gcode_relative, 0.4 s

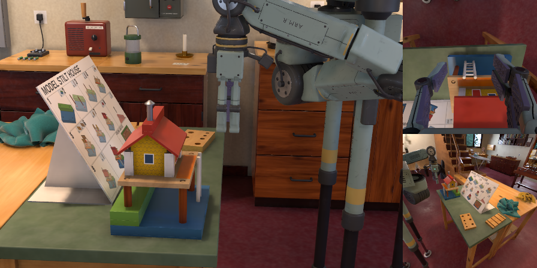R 418 242 205, 1 1 -100, 10 99 1, 70. Base. Camera 485 1316 510, -1 -95 -30, -100 1 1

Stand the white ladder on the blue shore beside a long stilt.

M2
